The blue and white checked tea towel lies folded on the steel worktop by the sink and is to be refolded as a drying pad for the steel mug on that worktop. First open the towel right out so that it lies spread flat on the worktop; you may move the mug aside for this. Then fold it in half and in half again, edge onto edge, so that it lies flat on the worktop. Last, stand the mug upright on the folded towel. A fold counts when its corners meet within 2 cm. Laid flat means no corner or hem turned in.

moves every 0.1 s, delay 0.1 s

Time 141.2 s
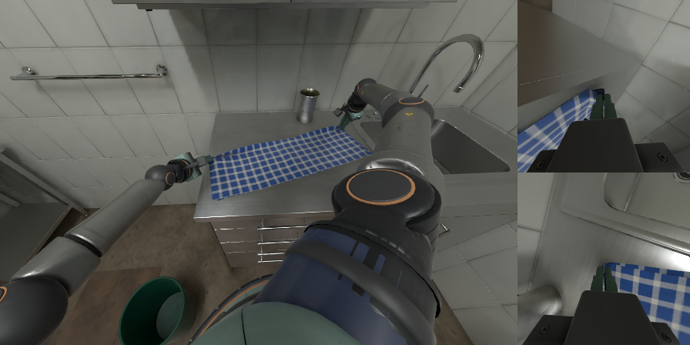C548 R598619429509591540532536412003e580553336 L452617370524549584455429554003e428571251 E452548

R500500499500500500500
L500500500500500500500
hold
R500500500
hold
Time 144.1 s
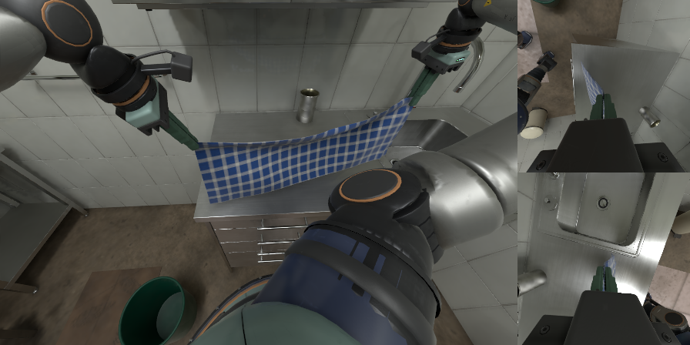C548 R614562376515598516522513403003e600517297 L464563325520591537473469591003e419520241 E452548

hold
hold
hold
hold
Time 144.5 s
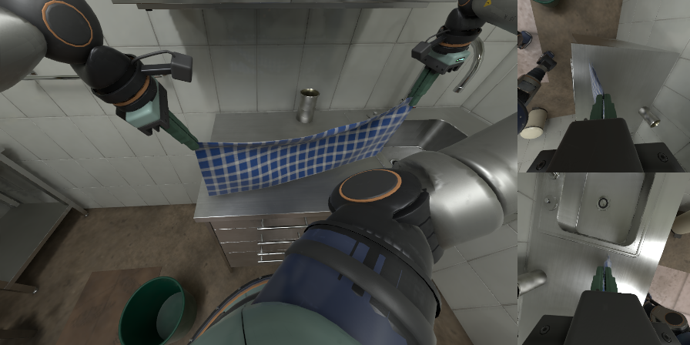C548 R614563377515598517522513403003e600517297 L464563325520591537473469591003e419520241 E452548

hold
hold
hold
hold
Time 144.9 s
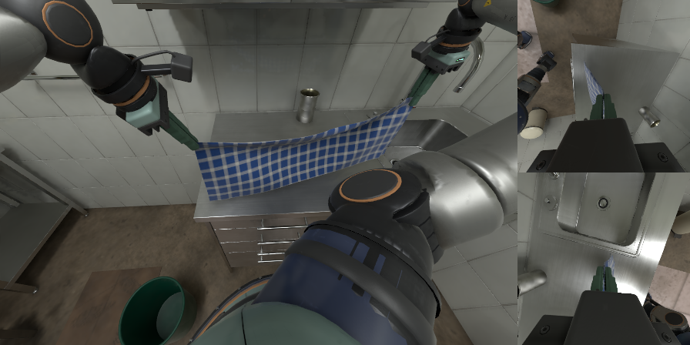C548 R614563377515598517522513403003e600517297 L464563325520591537473469591003e419520241 E452548

hold
hold
hold
hold
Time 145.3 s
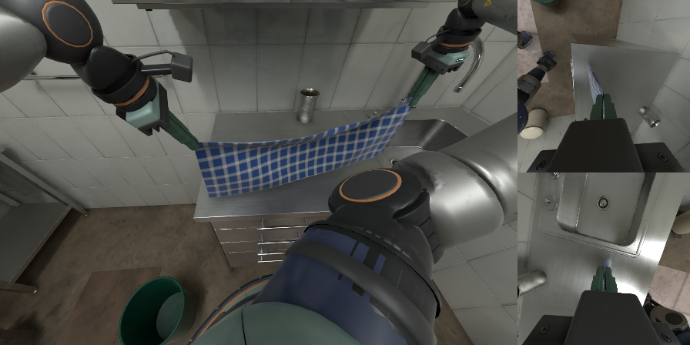C548 R614563377515598517522513403003e600517297 L464563325520591537473469591003e419520241 E452548

hold
hold
hold
hold
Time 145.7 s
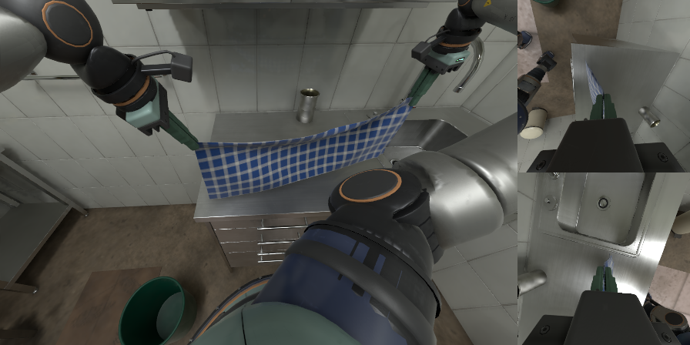C548 R614563377515598517522513403003e600517297 L464563325520591537473469591003e419520241 E452548

hold
hold
hold
hold
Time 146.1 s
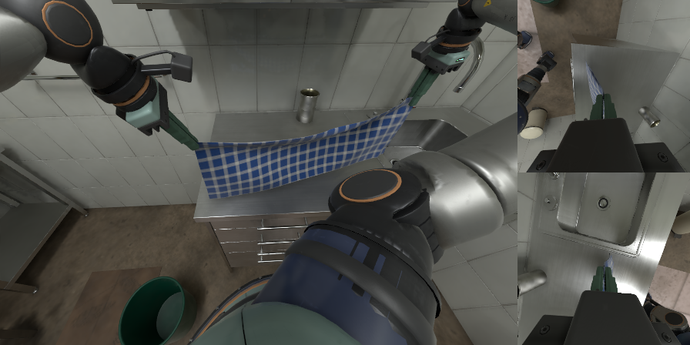C548 R614563377515598517522513403003e600517297 L464563325520591537473469591003e419520241 E452548

hold
R502500500499500500500 L501499499
R511498497496499500500 L510498496496501499500
R516497491494498499500 L515497491492501497500
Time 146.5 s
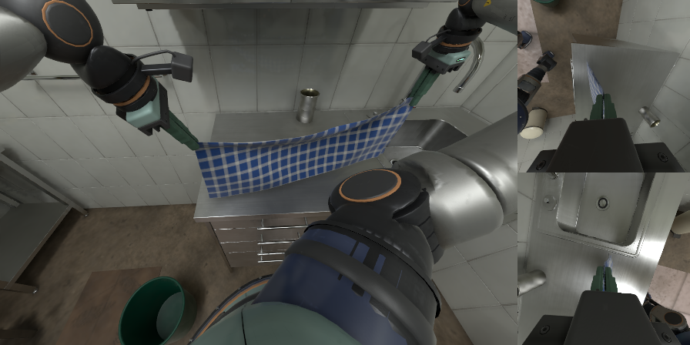C548 R615562376514598515522512403003e600517297 L464563325520591536473470591003e419520241 E452548

R499498480492498499500 L498497480490502497500e498497497
R482497474492498498500 L480497473490502497500
R495495492492498498500 L493497491490502496500
R520498515492499499500 L518499515490502496500
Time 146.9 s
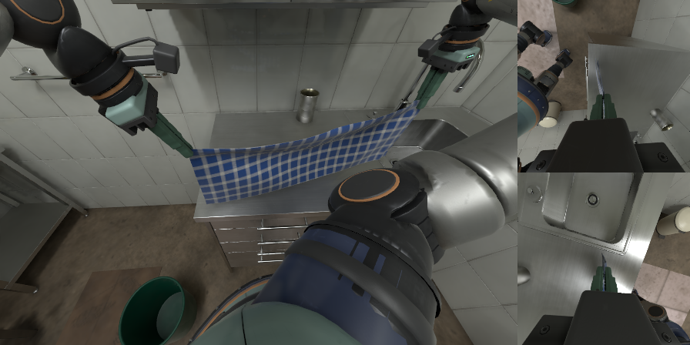C548 R614561369517598505526501403003e600514296 L463561317526594523474484595003e418519241 E452548

R514505510492499500500 L515502510490502498500
R489503485492498499500 L489501485490502498500
R486494482493498498500 L484498482491501496500
R507495503493498499500 L506499503491501496500
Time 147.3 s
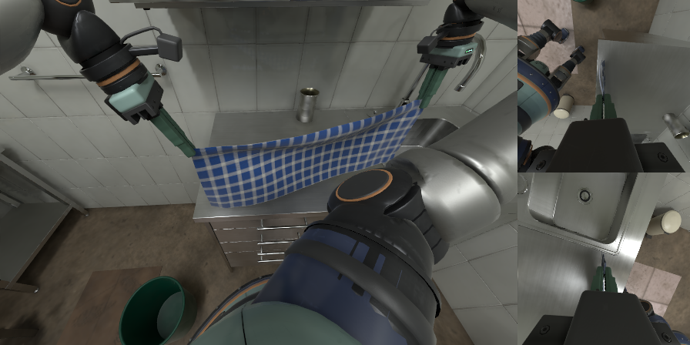C548 R615561368518598493528489405003e596514302 L464561316531595508476500597003e424522246 E452548

R515505513493499500500 L517502513492502498500
R501506500e497496501 L503502500
R490497488e500490488 L488499488
R497494494e499495496 L494498494
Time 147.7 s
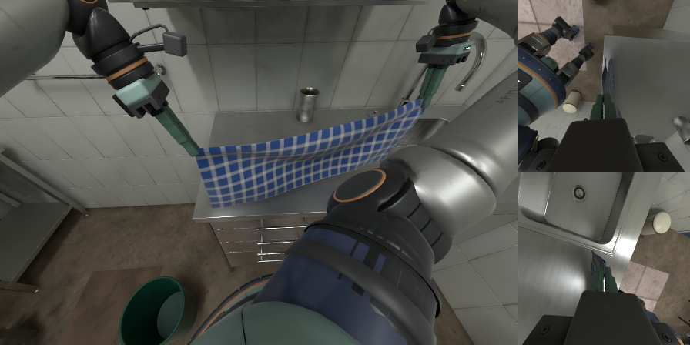C549 R616562369518597486529481406003e593514307 L466562317534594499478509597003e431524250 E452548

R506502505 L506500505
R506505507
L500500500
hold
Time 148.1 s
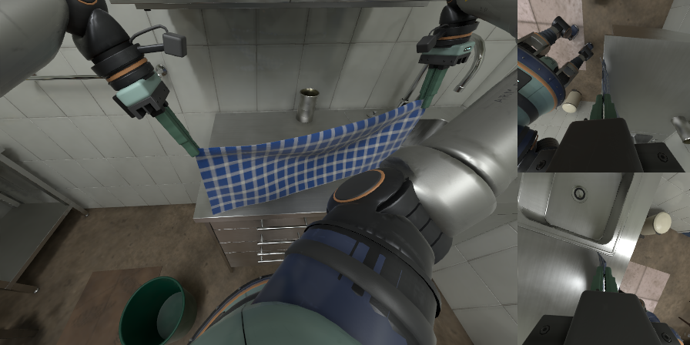C548 R617562369518597487529482406003e593513307 L466562317534594499478509597003e431524250 E452548

hold
hold
hold
hold
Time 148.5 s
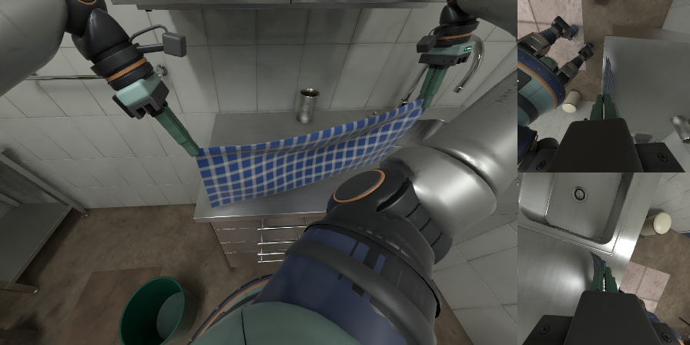C548 R618562369518597487529482406003e593513308 L466562317534594499478509597003e431524251 E452548

hold
hold
hold
hold
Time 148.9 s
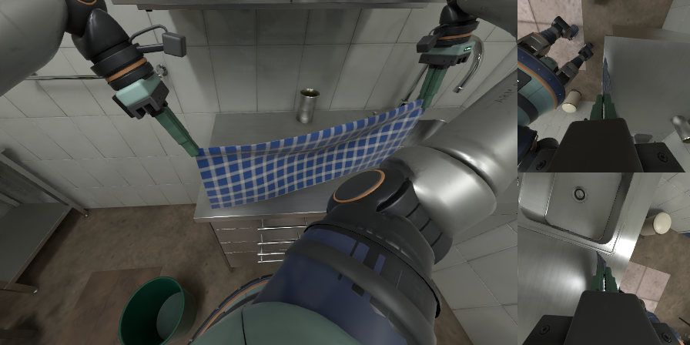C548 R618561369518597487529482406003e593513308 L466562317534594499478509597003e431524251 E452548

hold
hold
hold
hold
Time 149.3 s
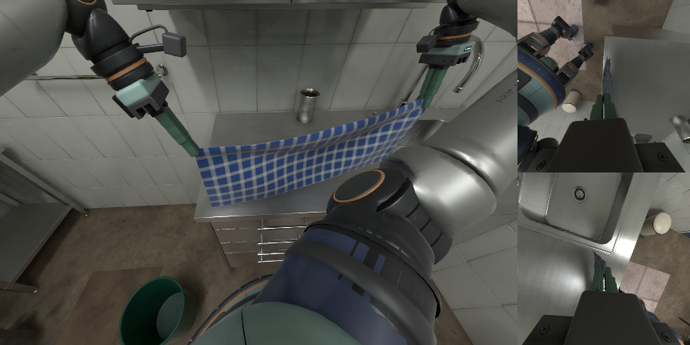C548 R618561369518597487529482406003e593513308 L466562317534594499478509597003e431524251 E452548

hold
hold
hold
hold
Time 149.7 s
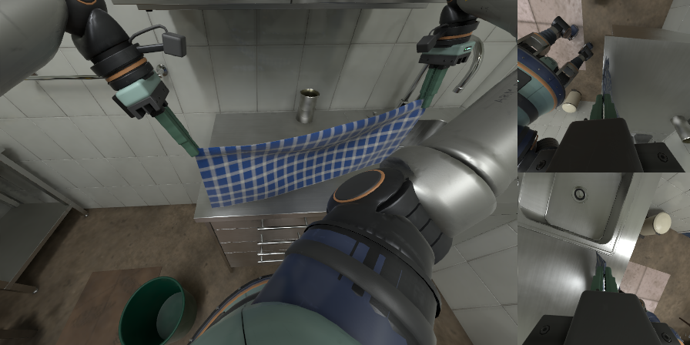C548 R618561369518597487529482406003e593513308 L466562317534594499478509597003e431524251 E452548

hold
hold
hold
hold
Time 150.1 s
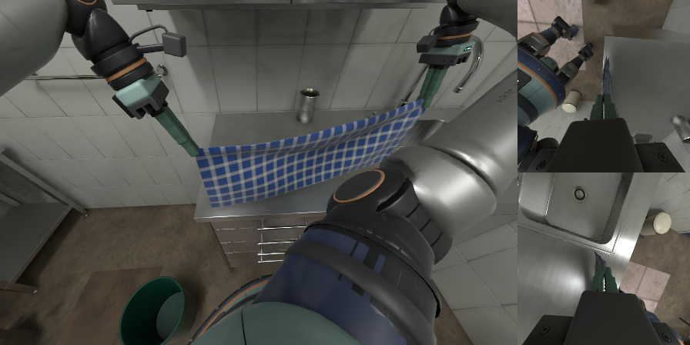C548 R618561369518597487529482406003e593513308 L466562317534594499478509597003e431524251 E452548

hold
hold
hold
hold
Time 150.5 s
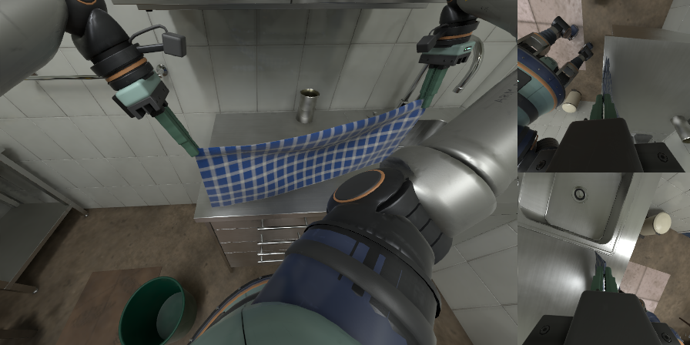C548 R618561369518597487529482406003e593513308 L466562317534594499478509597003e431524251 E452548

hold
hold
R501500487498501501500 L500500493500499500500
R503501473496502503500 L499499486501499501500
R504501461495503504500 L498498479502499501500e475492481
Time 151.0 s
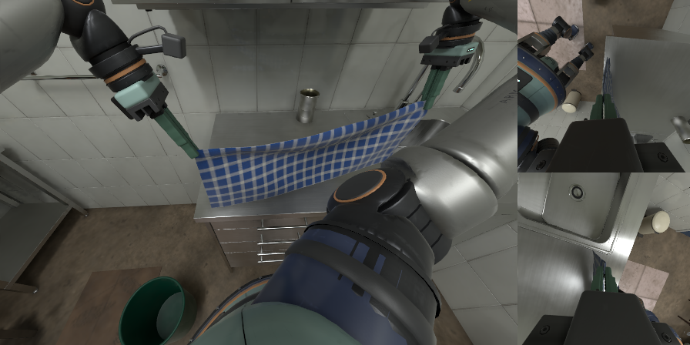C548 R618562365517597485528481406003e594513306 L467562315534594500477508597003e429523250 E452548

R505501456494504504500 L499498476503498501500
R505501454494504504500 L499499475502498501500
R504501457494504504500 L499499476502499501500
R503501465495504504500 L499499480502499501500
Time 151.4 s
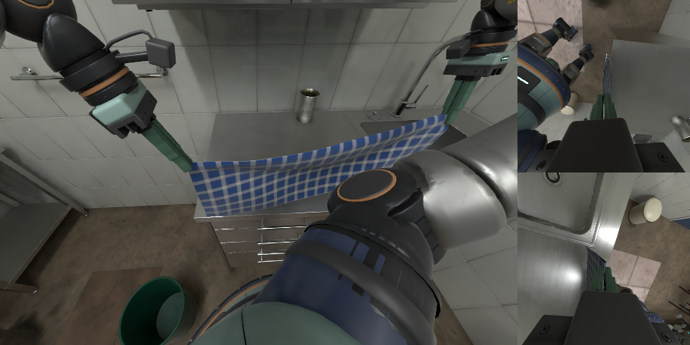C548 R620562347510597477524475406003e598511293 L466561305532595504475504597003e418520241 E452548

R503501476496503502500 L500499487
R502501488 L500500494
R500500497499500500500
hold
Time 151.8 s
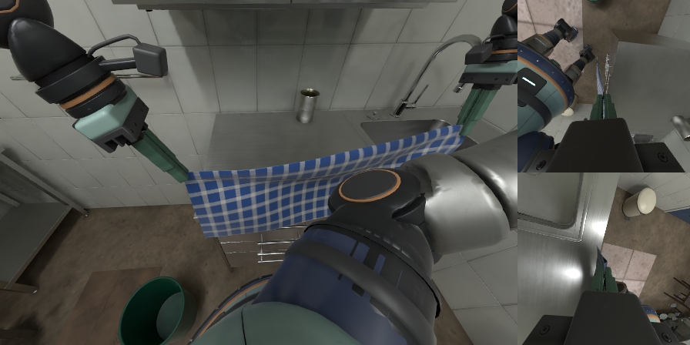C548 R621563338507596472522471407003e600511286 L466561300532595506474502597003e413519236 E452548

R500502502499500499500 L500502500
R499512505495500495500 L499511504
R498523510492499490500 L497521510501501500500
R495527519497498490500 L495525520504502501500
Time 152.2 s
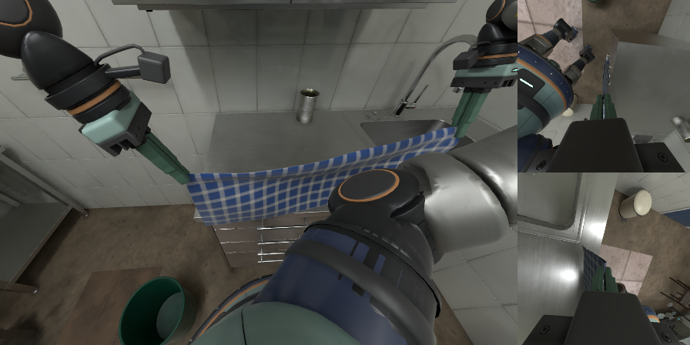C548 R621566340512594467520465408003e599511288 L466564302532595506474502597003e413520237 E452548

R493525527505498494500 L494523528507502502500
R492521534513497498500 L492520535509501503500
R491518540519496501500 L491518539511501503500
R490520541519497502500 L491520541512501503500
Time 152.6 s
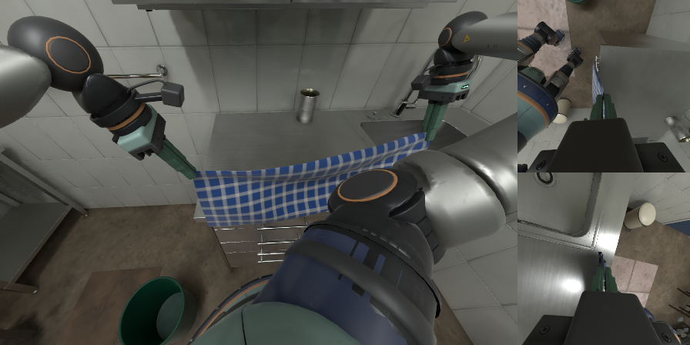C548 R618577352520595478521474406003e599514295 L463574315529595515477491597003e415526241 E452548

R490522540516499502500 L491523540513500503500e506511509
R491524538511501502500 L492524538514499503500
R491526537509502503500 L491526538515498503500
R491528537508503503500 L491529537514498503500
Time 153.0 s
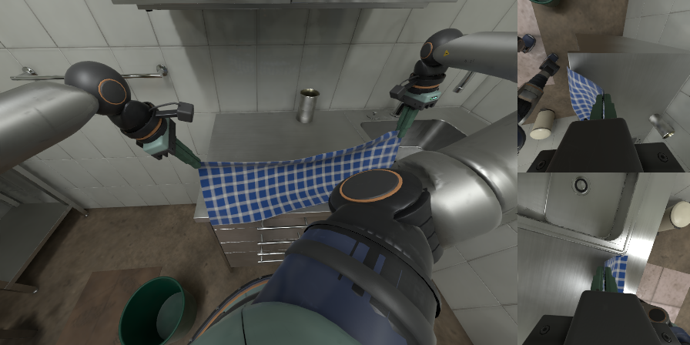C548 R613587369517599498522494403003e601519298 L459584332524591533478472593003e417532246 E452548

R491528536507503502500 L491529536514498503500
R492527533506502501500 L492527534514497501500
R493526530506501501500 L493526531514496498500
R493524528505500502500 L493524529514495496500
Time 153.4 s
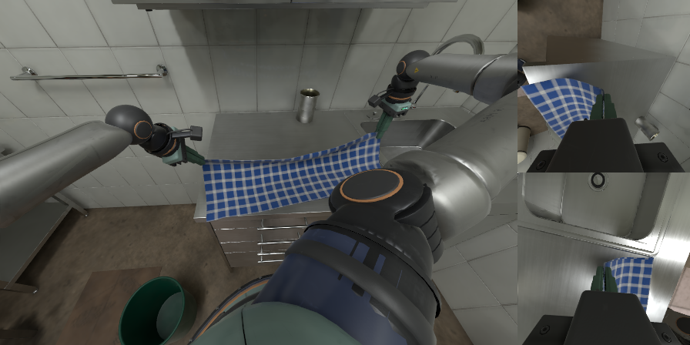C548 R610599385514599507519504402003e599527309 L455597347520583552476453585003e419541249 E452548

R493522527504499502500 L494523527514495495500
R494523526503499501500 L493523526514494494500e502525502
R494523526503499501500 L493523526514494493500e505525502
R494523527503499501500 L494523527514495494500
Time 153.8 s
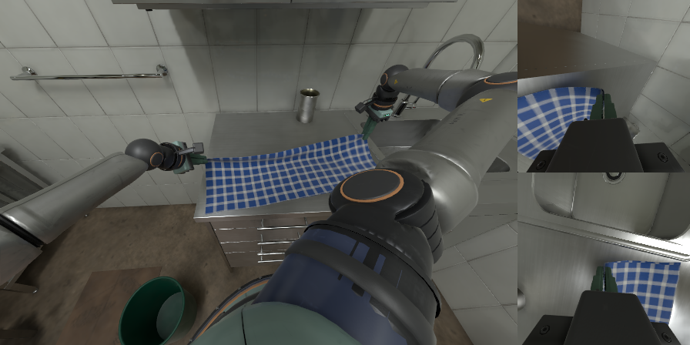C548 R607609397511599512519510402003e596535318 L452607359521569570465439571003e419552250 E452548

R494522525503500501500 L494522526513495494500
R495519521503500500500 L495519522512495495500
R496514516502499500500 L495514517509496496500
R498507508 L497507509505498498500
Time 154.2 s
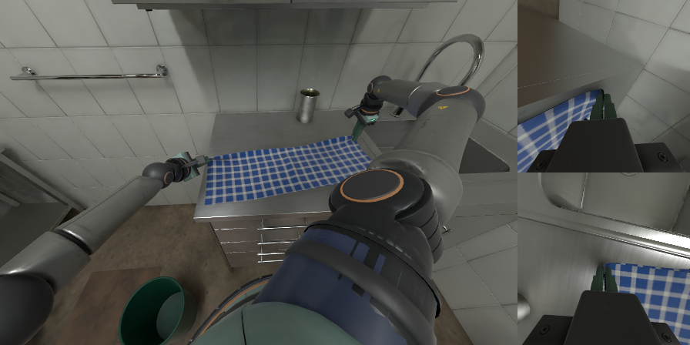C548 R604619406510598516520514403003e590543327 L450617369521553582456430556003e426566251 E452548

R499502503501500500500
hold
hold
hold
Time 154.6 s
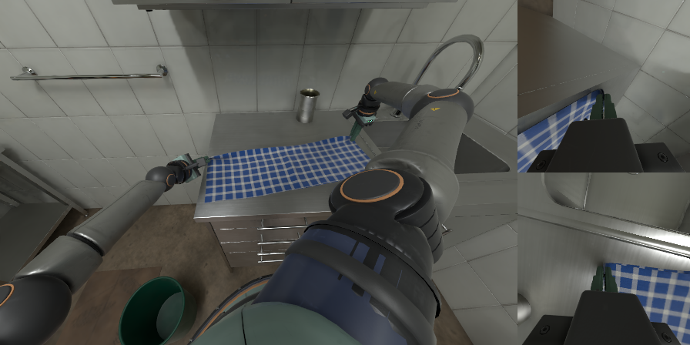C548 R604620408509598517520515403003e588545329 L449618370521550584455429554003e428570252 E452548

R500500500500500500515 L500500500500500500516
hold
hold
hold
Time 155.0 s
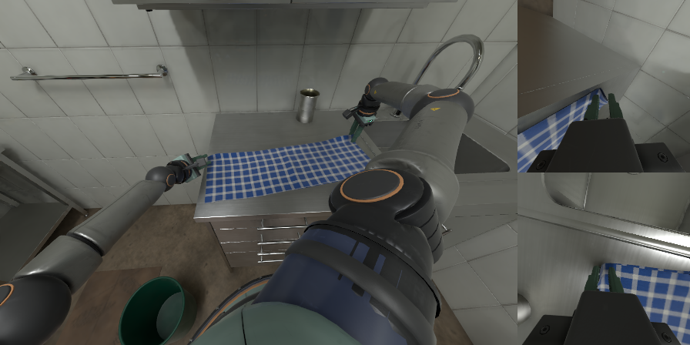C548 R604620408509598517520515403018e588545329 L449618370521550584455429554019e428570252 E452548

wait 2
R500488500 L500488500
R500476500500500500503 L500476499
R497471500 L499471496
R492472500499498500504 L499471492499502501507e483476495
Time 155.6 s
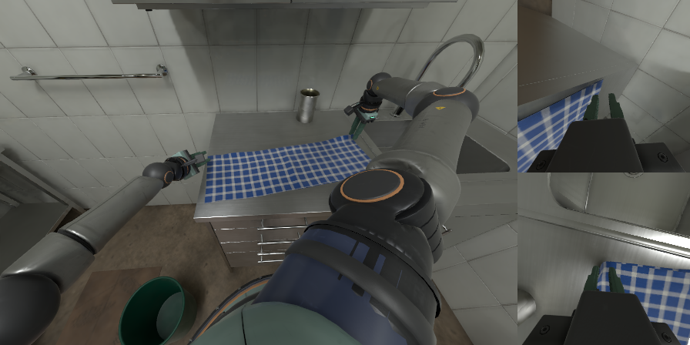C548 R604614408509598517520515403021e589544328 L449613370521550584455429554019e426566251 E452548

R484479500498490500500 L498475483498509506500
R477486499497482499506 L496479473498516511506
R471491498496478498500 L496481466498520513500
R467493498496477498505 L496482463498522514506
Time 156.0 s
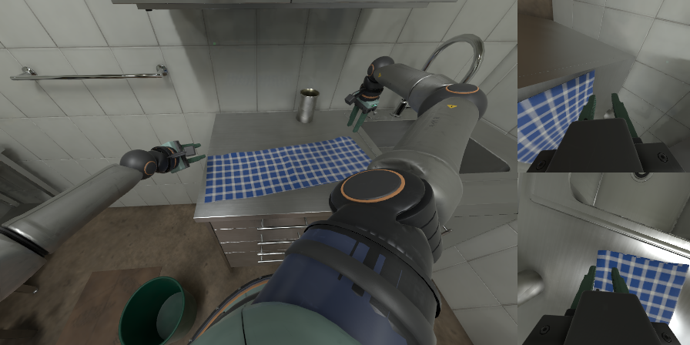C548 R597605408508598516534512407031e590542327 L448602363526554580468427560031e416557247 E452548

R465495498496477498500 L497484462498522514500
R464495498496477498505 L497484461497522515505
R465496498496478498500 L498486461497522515500e484485483
R466498497496477498505 L500488461497522515505e486484486
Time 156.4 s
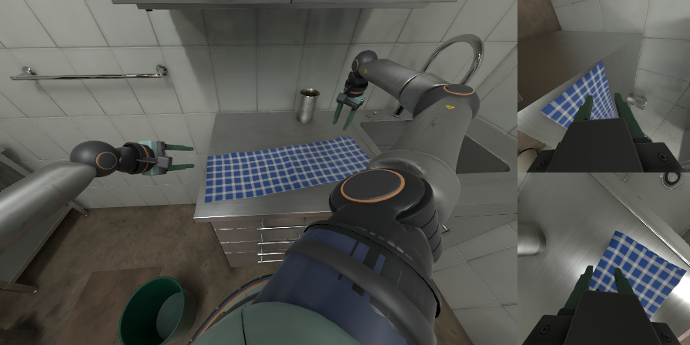C548 R582602407506599512564505424041e588544329 L446594346537564567505426568042e406553238 E452548

R466500496496477499500 L502491463498521515500e490485487
R466501495496479499504 L505494465499520516503
R465503494497480499500 L507498468501519517500
R465505494497481501503 L508500472503517518504
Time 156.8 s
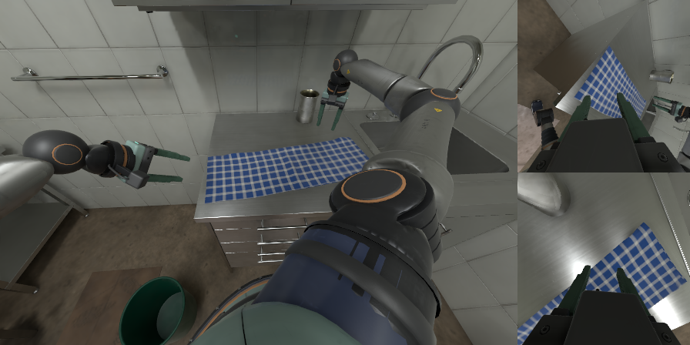C548 R567603405506600508586499449050e585547332 L447590330539575553542434562050e401547231 E452548

R467506493497481501500 L509502473504516519500
R466508492498481501504 L511503473504517520503
R467509492498482501500 L513504474505517519500e500483495
R467510491497482501503 L514505474505516518504e501481495
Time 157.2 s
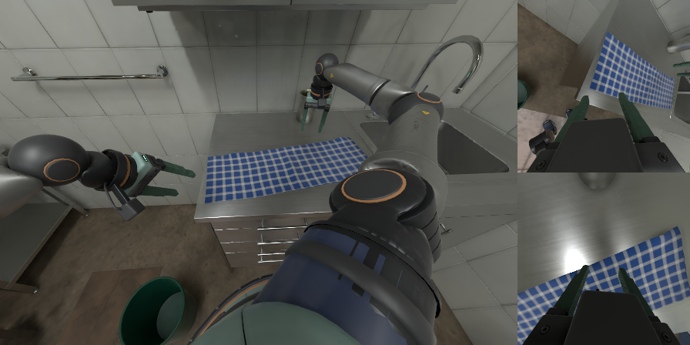C548 R552605402503600505597498477057e582550335 L452591318530582548573448544057e399540227 E452548

R466510491497481501500 L514506473504516519500
R467509492498481501503 L514506474504516519503
R469509492498483501500 L513506476504515517500
R472508493498485501500 L512505478504513515500
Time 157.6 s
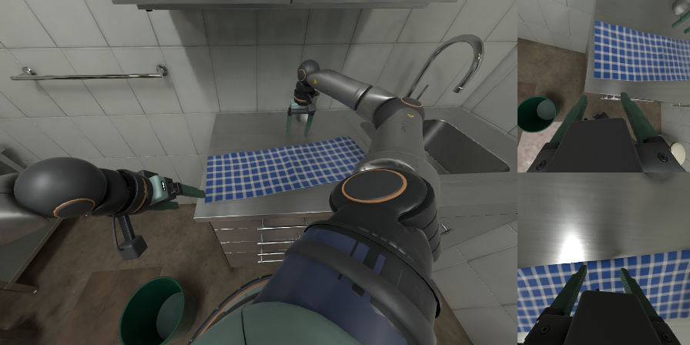C548 R537609398501600502600499506063e577554338 L458593306517586548593470520064e400532226 E452548

R479506495499489501500 L509504484503510512500
R488503497499494500500 L505503491501506507500
R495502498499497500500 L503501495500503503500
hold
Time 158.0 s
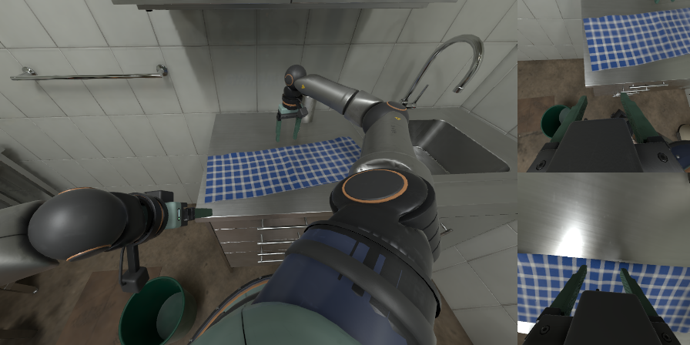C548 R528611395500600500597500523063e573557340 L462594299509586550599487504064e402528227 E452548

hold
hold
R499507497
R498515494
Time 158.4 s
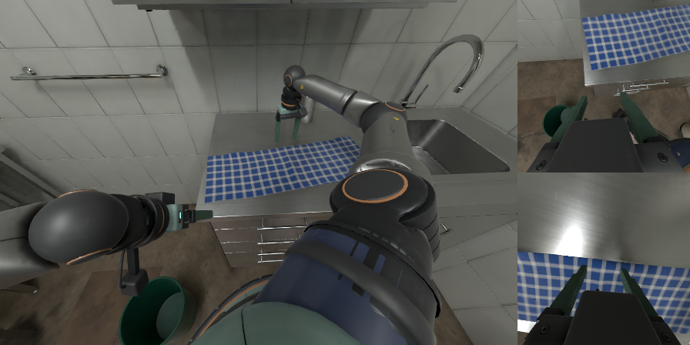C548 R528612395500600500597500524063e573557340 L463594299509586550599488503064e402527227 E452548

R498517493501501500500
R498515493
R498508496
R499503499
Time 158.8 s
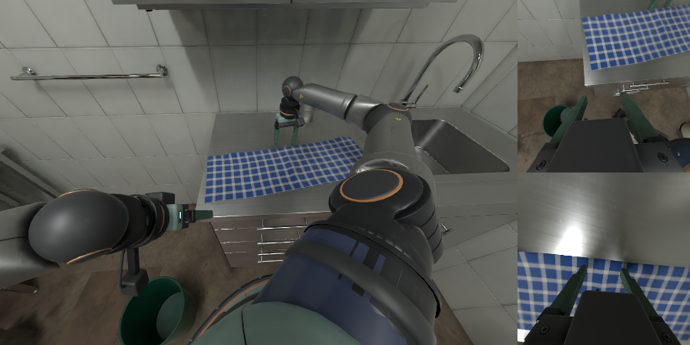C548 R527619392500600500597500523063e575557339 L463594299509586550599488503064e402528227 E452548

hold
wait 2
R500501500
R500503500
R500504500
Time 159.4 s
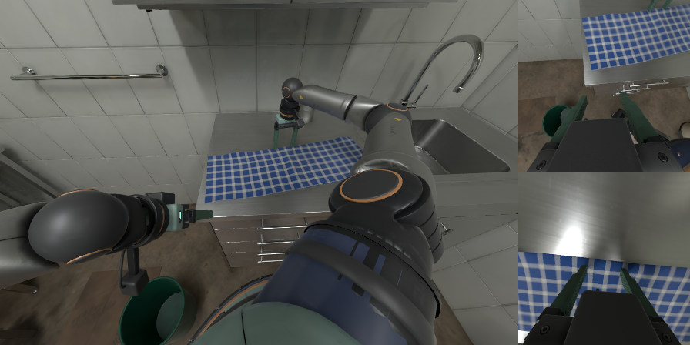C548 R527619392500600501597500523063e575557339 L463594299509586550599488503064e402528227 E452548

R500504500
R500503500
R500503500
R501504500
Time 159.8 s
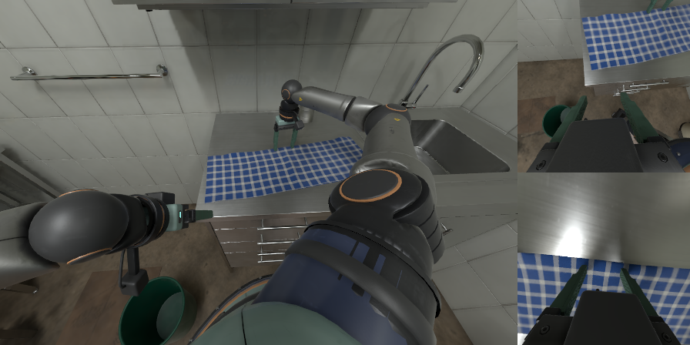C548 R527621392500600500597500523063e574558339 L463594299509586550599488503064e402528227 E452548

R501504500
R500503500
R500503500
R500504500
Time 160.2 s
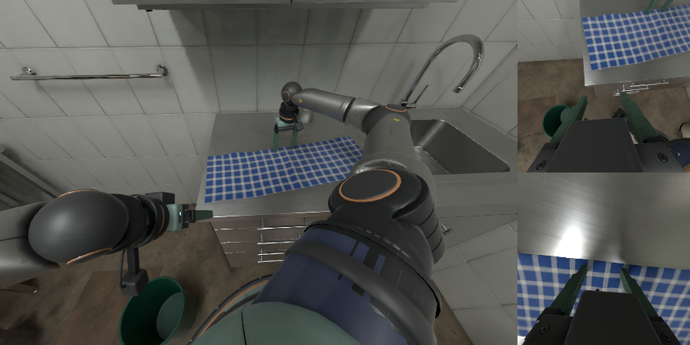C548 R527622392500600501597500523063e574558339 L463594299509586550599488503064e402528227 E452548

R500500500
hold
hold
hold
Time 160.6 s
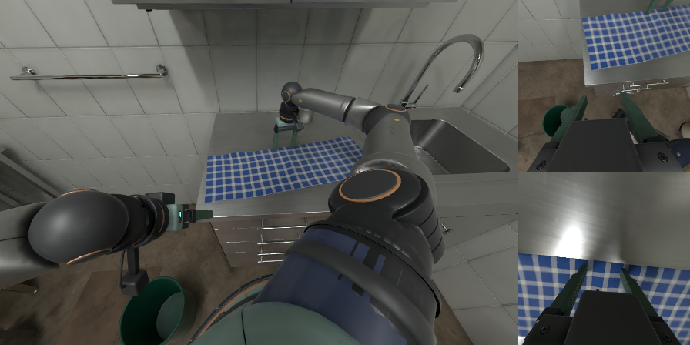C548 R527622392500600500597500523063e574558339 L463594299509586550599488503064e402528227 E452548

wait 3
R500501500
R500502500
R500503500
hold
hold
R500504500
R498504499
R494504497500501500500
R489504495499502500500
R484504493499503500500
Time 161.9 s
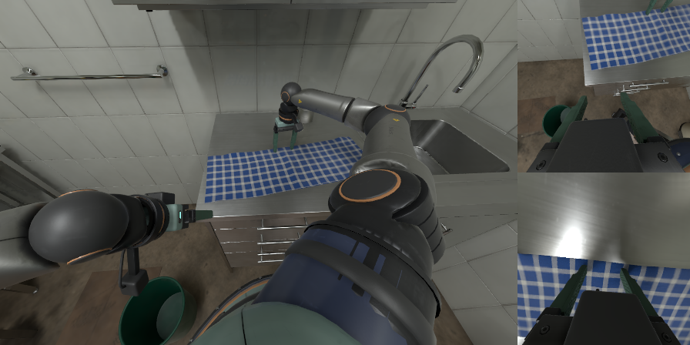C548 R526622392500600501598500522063e574558339 L463594299509586550599488503064e402528227 E452548

R481504491500503500500
R481504490500503500500
R481504491500503500500
R481504491499503500500
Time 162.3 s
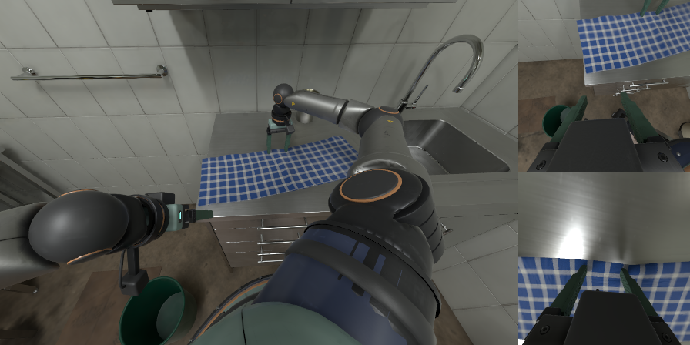C548 R519622389500600501598500518063e572560341 L463594299509586550599488503064e402528227 E452548

R481504491499503500500
R480504491500503500500
R481504491500503500500
R481504490499504500500
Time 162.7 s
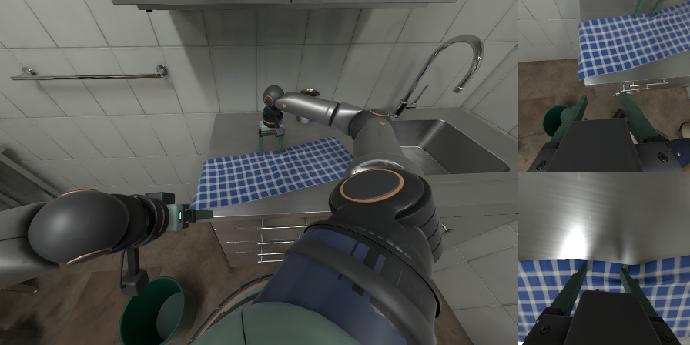C548 R511622385500600501599500513063e568562342 L463594299509586550599488503064e402528227 E452548

R481504490499504500500
R481504491500503500500
R481504491500503500500
R480504490500503500500
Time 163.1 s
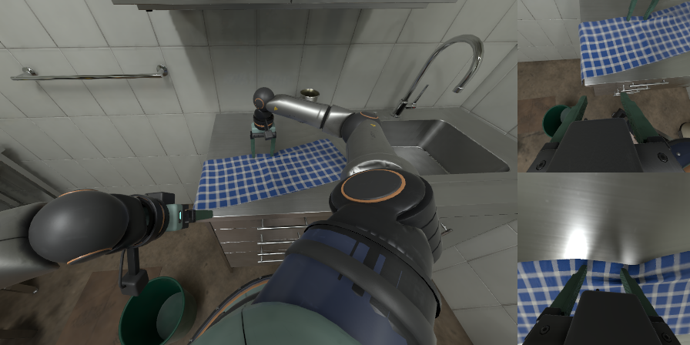C548 R503622382500600501600500508063e563565343 L463594299509586550599488503064e402528227 E452548

R481504490500503500500
R481504491499504500500
R481504491499504500500
R481503491500503500500
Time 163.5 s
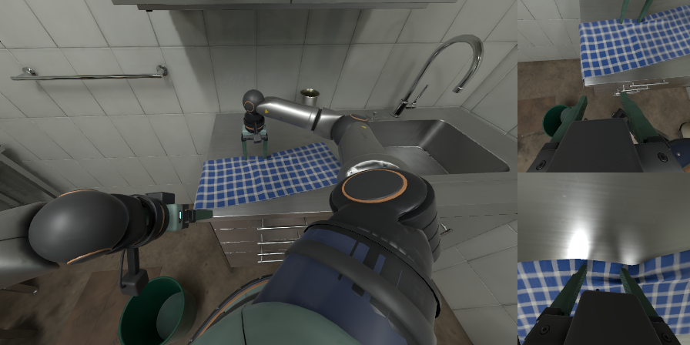C548 R495622378500600501600500503063e558567344 L463594299509586550599488503064e402528227 E452548

R481504490500503500500
R481504490500504500500
R483504492499503500500
R487504494499502500500
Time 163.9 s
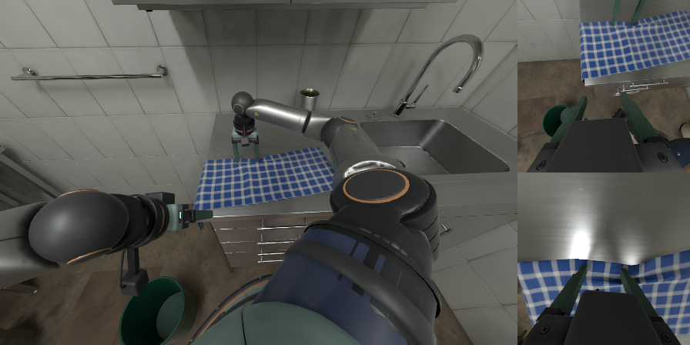C548 R488622374500600501600500497063e552569345 L463594299509586550599488503064e402528227 E452548

R492504496
R496504497500501500500
hold
hold
